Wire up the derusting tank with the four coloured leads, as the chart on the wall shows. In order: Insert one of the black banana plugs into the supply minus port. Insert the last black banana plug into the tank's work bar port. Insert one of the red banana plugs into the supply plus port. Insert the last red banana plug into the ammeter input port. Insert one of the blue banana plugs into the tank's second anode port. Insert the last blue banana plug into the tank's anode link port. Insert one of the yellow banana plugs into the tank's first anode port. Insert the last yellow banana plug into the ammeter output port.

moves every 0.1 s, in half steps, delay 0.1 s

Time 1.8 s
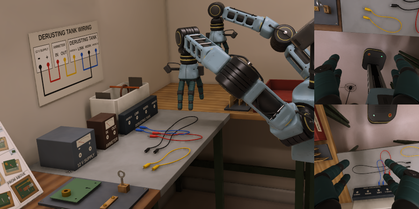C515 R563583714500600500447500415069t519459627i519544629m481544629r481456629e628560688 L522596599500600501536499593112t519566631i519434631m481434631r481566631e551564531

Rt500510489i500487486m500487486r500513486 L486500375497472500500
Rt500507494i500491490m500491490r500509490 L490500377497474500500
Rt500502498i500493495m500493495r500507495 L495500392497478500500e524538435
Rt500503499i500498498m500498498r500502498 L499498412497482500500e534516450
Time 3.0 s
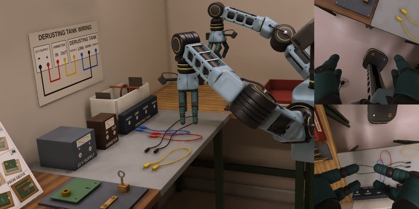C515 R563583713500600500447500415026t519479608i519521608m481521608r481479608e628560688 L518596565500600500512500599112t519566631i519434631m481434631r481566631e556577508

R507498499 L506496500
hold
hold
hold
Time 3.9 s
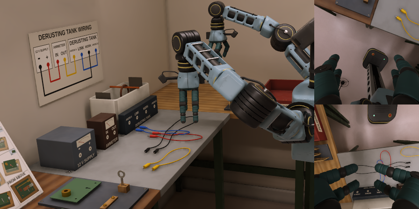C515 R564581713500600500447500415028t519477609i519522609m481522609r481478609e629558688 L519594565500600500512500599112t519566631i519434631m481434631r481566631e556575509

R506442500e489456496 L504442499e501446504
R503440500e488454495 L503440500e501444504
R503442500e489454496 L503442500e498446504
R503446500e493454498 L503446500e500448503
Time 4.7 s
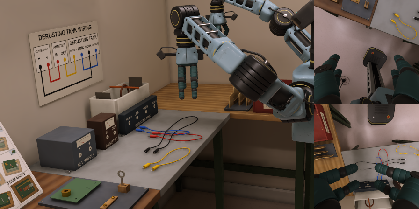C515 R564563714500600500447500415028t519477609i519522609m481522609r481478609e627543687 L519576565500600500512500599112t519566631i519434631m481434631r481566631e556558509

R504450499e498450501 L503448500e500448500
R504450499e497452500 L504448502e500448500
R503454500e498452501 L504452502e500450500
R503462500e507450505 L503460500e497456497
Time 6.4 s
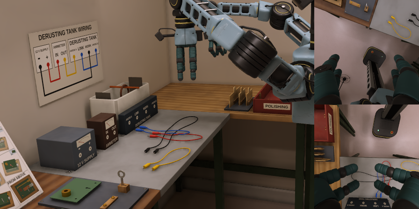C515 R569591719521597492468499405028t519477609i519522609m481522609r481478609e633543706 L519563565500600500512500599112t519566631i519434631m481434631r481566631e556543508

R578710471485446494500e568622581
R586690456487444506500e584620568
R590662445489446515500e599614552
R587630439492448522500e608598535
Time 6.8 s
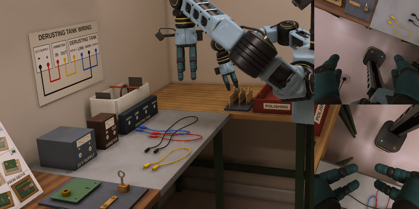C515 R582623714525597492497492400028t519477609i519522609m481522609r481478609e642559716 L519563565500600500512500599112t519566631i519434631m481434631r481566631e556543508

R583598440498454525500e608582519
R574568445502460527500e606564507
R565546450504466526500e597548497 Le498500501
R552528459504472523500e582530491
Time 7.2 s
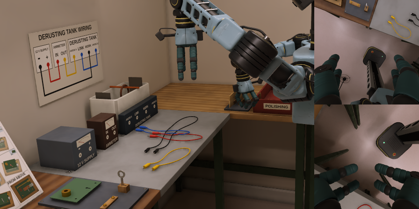C515 R596640704511599496526493404028t519477609i519522609m481522609r481478609e662574721 L519563565500600500512500599112t519566631i519434631m481434631r481566631e556543509

R540516466506478519500e562518490
R526506478503484513500e539512491
R515502487502492506500
L502498499
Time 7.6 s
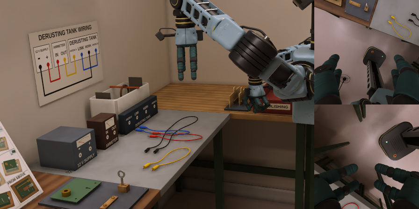C515 R602643699500600500539500408028t519477609i519522609m481522609r481478609e675579719 L519563565500600500512500599112t519566631i519434631m481434631r481566631e556543509

hold
hold
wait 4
R499500498
hold
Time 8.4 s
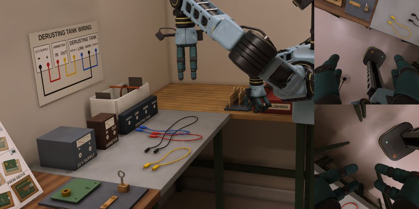C515 R602643698500600500539500408028t519477609i519522609m481522609r481478609e675579719 L519563565500600500512500599112t519566631i519434631m481434631r481566631e556543509

hold
hold
R503498500 B501500501
B505500507
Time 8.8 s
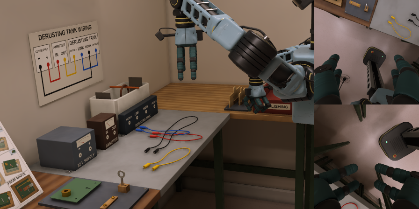C515 R602643698500600500539500408028t519477609i519522609m481522609r481478609e675579719 L519563565500600500512500599112t519566631i519434631m481434631r481566631e556543509

B512501518
B521501531
B530502543
B537503553
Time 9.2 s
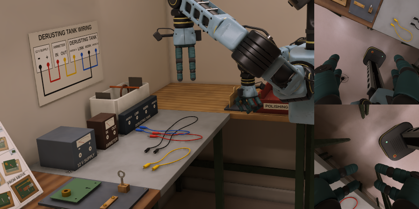C515 R586643698500600500547500412028t519477609i519522609m481522609r481478609e656579726 L515562558500600500503500600112t519566631i519434631m481434631r481566631e556543505

B542504561
B546504567
B550505572
B552505575
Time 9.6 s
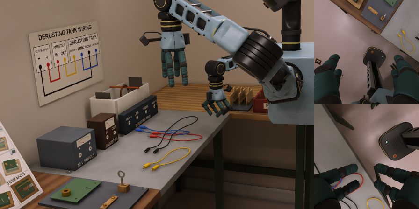C515 R547643693500600500564500423028t519477609i519522609m481522609r481478609e611579734 L506562542500600499483501599112t519566631i519434631m481434631r481566631e557543498

B552505576
B551505575
B548505571
B544504565
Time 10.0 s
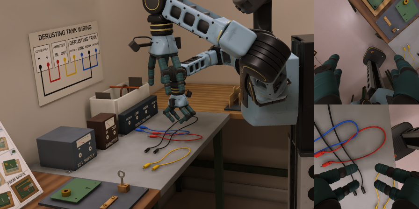C515 R506643678501600500580500439028t519477609i519522609m481522609r481478609e559579732 L500563521500600500461501592112t519566631i519434631m481434631r481566631e561543490

B539504557
B534503548
B526502538
B518501526
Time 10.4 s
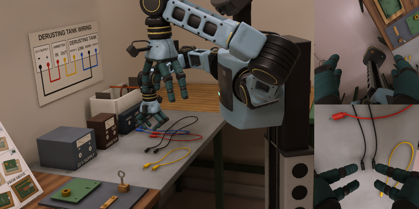C515 R481643662501600500588500452028t519477609i519522609m481522609r481478609e526579724 L499563506500600500448500585112t519566631i519434631m481434631r481566631e564543485

B509500514
hold
hold
hold
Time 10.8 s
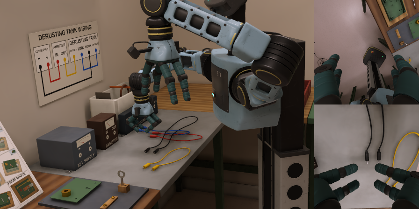C515 R478643660500600500589500454028t519477609i519522609m481522609r481478609e521579723 L500562504500600500446500584112t519566631i519434631m481434631r481566631e565544484

hold
hold
hold
hold
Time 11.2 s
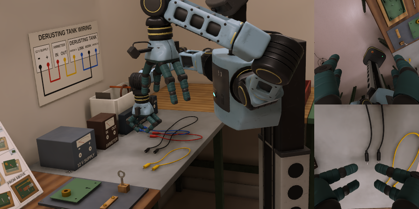C515 R478643660500600500589500454028t519477609i519522609m481522609r481478609e521579723 L499563504501600500446500584112t519566631i519434631m481434631r481566631e564543485

hold
R505516506t500501500i500498499m500498499r500502499
R509536514500502500500t500504498i500493497m500493497r500507497
R512558521t500502500i500497499m500497499r500503499
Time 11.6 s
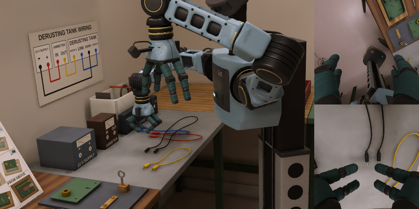C515 R478645660500600500589500454027t519478609i519521609m481521609r481479609e521579723 L500562504500600500446500584112t519566631i519434631m481434631r481566631e564543485

R516570525498504501500t500500501i500501501m500501501r500499501
R518576527
R516574525498504501500
R511558517
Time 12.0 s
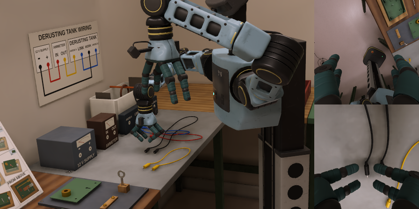C515 R481659665500600500588499452025t519479609i519520609m481520609r481480609e525582724 L500562504500600500446500584112t519566631i519434631m481434631r481566631e564543485

R508540509
R504528502501500502500
R501524502
R503520500
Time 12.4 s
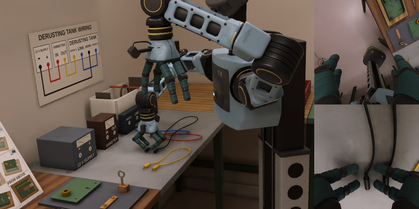C515 R482665666500600500588500452025t519479609i519521609m481521609r481479609e525583724 L500563504500600500446500584112t519566631i519434631m481434631r481566631e564543485

R501516502
hold
hold
hold
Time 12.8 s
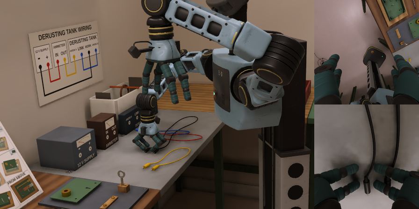C515 R482666666499600500588501452025t519479609i519521608m481521608r481479609e524584724 L500562504500600500446500584112t519566631i519434631m481434631r481566631e564543485

Rt500505501i500496501m500496501r500504501
R503508500
R503508500i500496501m500496501r500504501
Rt500505501i500496501m500496501r500505501
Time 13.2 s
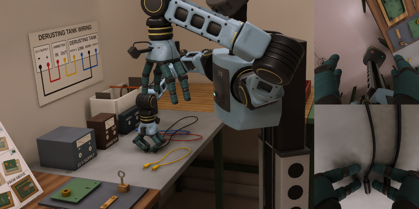C515 R481667666499600500588501452018t519483609i519517608m481517608r481482609e524584724 L500563504500600500446500584112t519566631i519434631m481434631r481566631e564543485

Ri500496501m500496501
Rt500505501i500496501m500496501r500505501
Rt500505501i500496501m500496501r500505501
Rt500505501i500496501m500501501r500499501
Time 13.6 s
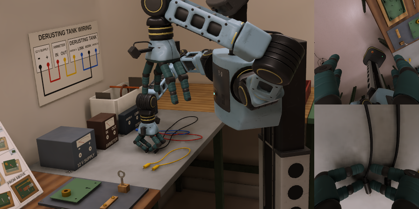C515 R481667666499600500588501452008t519489609i519513609m481513609r481487609e524584724 L500563504500600500446500584112t519566631i519434631m481434631r481566631e564543485

Rt500505500i500495500
Rt500505500i500495500
Rt500505501i500496501
Rt500500501i500500501m500500501r500500501
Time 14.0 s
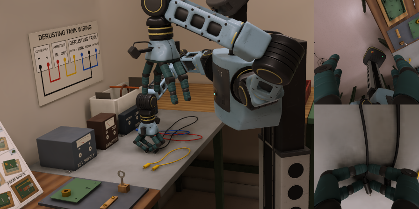C515 R481666666499600500588501452000t519495609i519510609m481514609r481486609e524584724 L500563504500600500446500584112t519566631i519434631m481434631r481566631e564543485

Rt500501499i500497499m500497499r500504499
Rt500503497i500494496m500494497r500506497
Rt500504497i500493496m500493496r500507496
R503504500
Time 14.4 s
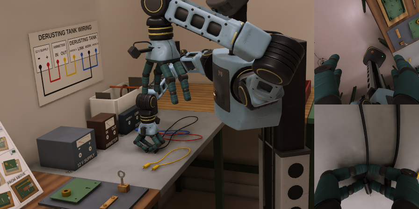C515 R481667666499600500588501452000t519494608i519509608m481512608r481488608e524584724 L500563504500600500446500584112t519566631i519434631m481434631r481566631e564543485

R503500500
hold
hold
hold
hold
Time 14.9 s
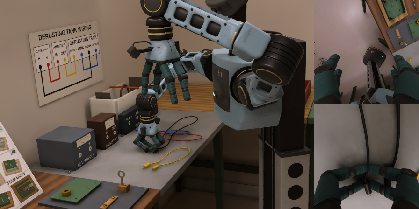C515 R481667666500600500588500452000t519494609i519509608m481512608r481488608e524584724 L500562504500600500446500584112t519566631i519434631m481434631r481566631e564543485

R503484500
R502468499500502500500
R494448484500508500500
R487440466500516500500 L503500500
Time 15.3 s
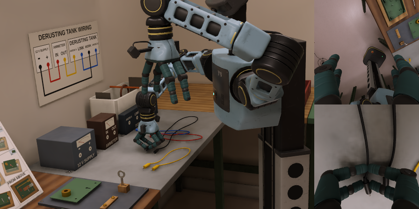C515 R481662665500600500587500450000t519495608i519508608m481512608r481488608e524583724 L500562504500600500446500584112t519566631i519434631m481434631r481566631e564543485

R475446437500530500500
R466460413500542500500e419502453
R458472397500550500500e403502438
R456476393500554500500e403504425
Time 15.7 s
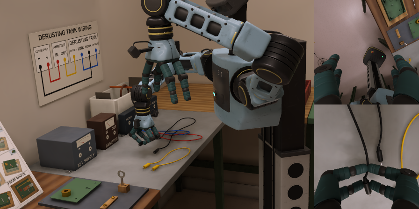C515 R477655654500600500576500435000t519495608i519508609m481512608r481488608e517583720 L500563504500600500446501584112t519566631i519434631m481434631r481566631e564543485

R457478390498554501500
R458478391498554501500
R453480395497554500500
R447480403498556501500
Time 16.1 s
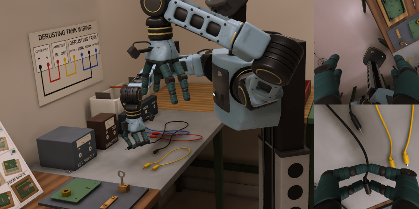C515 R469651635500600501551501414000t519495608i519508609m481512608r481488608e500584706 L500563504500600500446501584112t519566631i519434631m481434631r481566631e564543485

R443484423498564501500
R442488447498572501500
R440494469498580501500
R438498482498582501500e482498460
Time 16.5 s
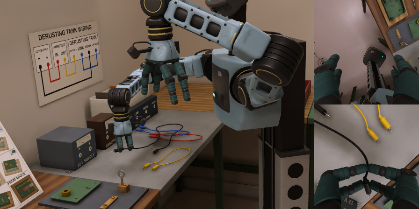C515 R458648621501600501513500401000t519495608i519508609m481512608r481488608e491585691 L500563504500600500446500584112t519566631i519434631m481434631r481566631e564543485

R435500492500584503500
R432502497500582503500
R434508503500576503500
R440514506500566503500
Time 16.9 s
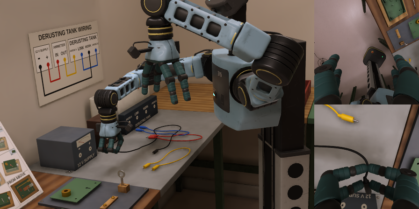C515 R445649619501600500457501410000t519495608i519508609m481512608r481488608e487586683 L500563504500600500446500584112t519566631i519434631m481434631r481566631e564544485

R447524511500544503500
R451530513
R460530515
R470526515
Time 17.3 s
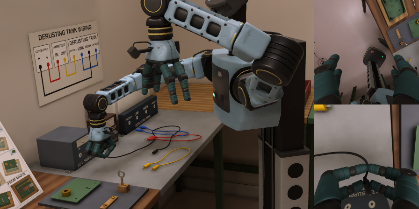C515 R436653620500600500441501420000t519495608i519508609m481512608r481488608e486588679 L500563504500600500446500584112t519566631i519434631m481434631r481566631e564544485

R485518510
hold
R500502503500500500500
hold
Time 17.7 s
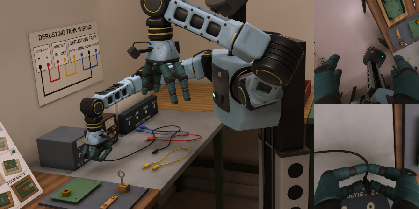C515 R433656622500600500441500419000t519495608i519508608m481512608r481488608e486589677 L500563504500600500446500584112t519566631i519434631m481434631r481566631e564544485

hold
hold
R492496509498502501500t500504497i500494495m500494496r500507496
R482496515i500493495m500493496r500508496
R474496522
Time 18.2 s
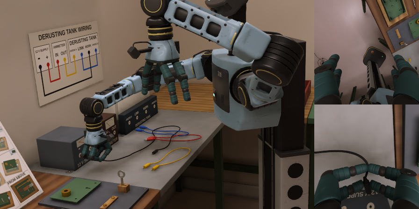C515 R432656622500600500440500420000t519495608i519508608m481512608r481488608e486589676 L500563504500600500446500584112t519566631i519434631m481434631r481566631e564544485

R474498522501502502500
R480498517
R485498510t500505497
R490498506
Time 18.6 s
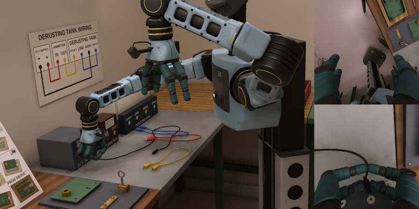C515 R428656625500600500439500420000t519495608i519508608m481512608r481488609e486589675 L500563504500600500446500584112t519566631i519434631m481434631r481566631e564544485

R492498506r500508495
R491500508
R489500509i500492495
R489500509498496501500
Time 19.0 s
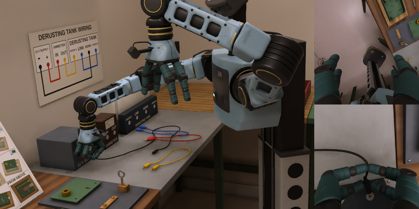C515 R426655626500600500439500420000t519495609i519508609m481512608r481488609e486589674 L500563504500600500446500584112t519566631i519434631m481434631r481566631e564544485

R492500509498488501500
R495502510500482500500
R495504510500478500500
R495506510500478500500
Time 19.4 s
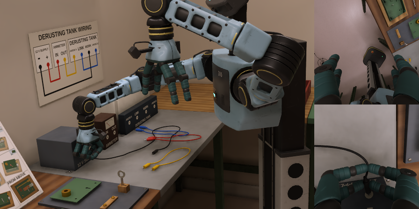C515 R425656627499600500445500416000t519495609i519508609m481511608r481488609e486590673 L500563504500600500446500584112t519566631i519434631m481434631r481566631e564543485

R495506507500482500500m500493496
R498504504500488500500
Rm500493496
hold
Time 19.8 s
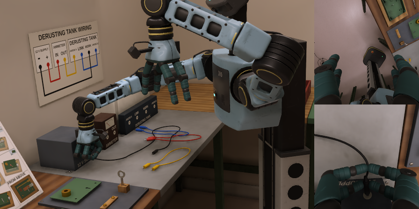C515 R425656628499600500454500411000t519495609i519508609m481511608r481488609e486590673 L500563504500600500446500584112t519566631i519434631m481434631r481566631e564543485

hold
R497500503t500509492i500485488m500486490r500516488
R497498503t500515484i500478476m500479478r500523476
R493496504t500517480i500475468m500476471r500526468
